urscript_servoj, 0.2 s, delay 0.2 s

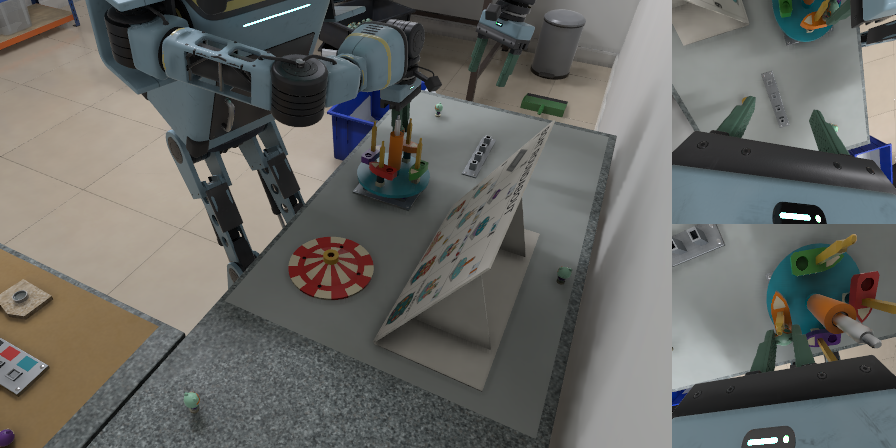R joints 106 -17 -91 84 -102 91 86, 353 179 917, 8 0 -100, 24 -97 2, 23. L joints 128 70 -97 105 -70 89 -66, 449 350 1031, -5 -24 -97, -98 20 0, 77. Torso joints 435. Base. Camera 993 -654 1549, -53 52 -66, 70 72 0
servoj([1.8433, -0.2909, -1.5909, 1.4628, -1.7849, 1.5943, 1.5064]) # right
rq_move(203) # right
servoj([2.2301, 1.2177, -1.6892, 1.8372, -1.2240, 1.5609, -1.1466]) # left
rq_move(78) # left
set_torso([0.435])
set_base([0.000, 0.000, 0.0000])

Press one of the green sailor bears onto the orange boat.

servoj([1.8407, -0.2904, -1.5937, 1.4628, -1.7881, 1.5913, 1.5068]) # right
rq_move(168) # right
set_base([0.000, 0.000, -0.0001])
